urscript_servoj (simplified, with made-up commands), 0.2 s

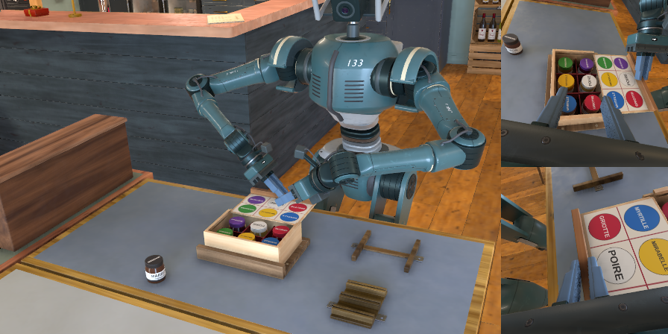R joints 65 57 -99 121 -79 39 -57, 303 -79 90, -15 69 -71, 98 21 0, 12. L joints 67 45 -73 89 -60 59 -65, 495 85 201, -3 -80 -60, -100 5 0, 50. Torso joints 442. Base. Camera 1511 840 840, -70 -60 -40, -63 77 -5
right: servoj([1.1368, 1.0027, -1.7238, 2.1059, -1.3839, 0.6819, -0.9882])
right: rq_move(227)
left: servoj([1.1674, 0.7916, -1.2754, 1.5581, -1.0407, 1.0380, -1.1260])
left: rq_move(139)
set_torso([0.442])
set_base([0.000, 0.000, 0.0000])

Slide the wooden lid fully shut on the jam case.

right: servoj([1.1390, 0.9885, -1.7136, 2.0807, -1.3627, 0.6919, -0.9991])
right: rq_move(255)
left: servoj([1.1672, 0.7910, -1.2751, 1.5564, -1.0399, 1.0390, -1.1269])
